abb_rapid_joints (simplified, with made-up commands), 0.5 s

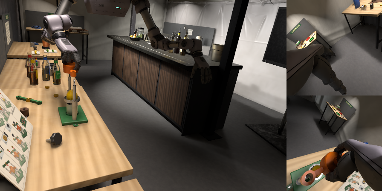R joints 3 27 115 43 -80 -21, 469 -318 281, 1 -1 -100, 82 57 0, 64, tips 14 8 125, 24 87 125, 5 86 125, -12 43 56, -28 40 51. L joints 21 21 79 22 -64 -4, 592 425 232, 0 0 -100, -100 0 0, 96, tips 15 12 123, 26 -105 124, 5 -106 125, -16 -106 122, -40 -102 103. Torso joints 664. Base. Camera 1541 -477 548, -82 46 -35, 45 89 11
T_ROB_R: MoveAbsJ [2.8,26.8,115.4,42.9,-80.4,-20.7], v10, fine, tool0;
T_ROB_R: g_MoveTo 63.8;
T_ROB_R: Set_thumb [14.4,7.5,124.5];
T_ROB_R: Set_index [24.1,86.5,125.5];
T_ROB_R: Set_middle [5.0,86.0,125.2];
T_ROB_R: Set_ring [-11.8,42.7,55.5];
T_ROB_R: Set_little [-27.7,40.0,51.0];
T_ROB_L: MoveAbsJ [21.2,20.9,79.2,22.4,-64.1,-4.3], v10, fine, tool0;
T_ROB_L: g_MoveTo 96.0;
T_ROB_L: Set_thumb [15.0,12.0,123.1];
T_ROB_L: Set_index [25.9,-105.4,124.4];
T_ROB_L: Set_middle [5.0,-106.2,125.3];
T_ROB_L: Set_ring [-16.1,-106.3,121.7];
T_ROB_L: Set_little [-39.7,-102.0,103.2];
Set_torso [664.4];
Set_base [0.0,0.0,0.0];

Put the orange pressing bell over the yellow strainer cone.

T_ROB_R: MoveAbsJ [2.6,25.6,115.1,42.1,-80.5,-21.4], v20, fine, tool0;
T_ROB_R: g_MoveTo 49.3;
T_ROB_R: Set_thumb [18.4,43.5,118.5];
T_ROB_R: Set_index [23.2,69.1,124.6];
T_ROB_R: Set_middle [5.0,67.4,121.8];
T_ROB_R: Set_ring [-11.6,42.3,55.9];
T_ROB_R: Set_little [-27.5,40.1,50.9];
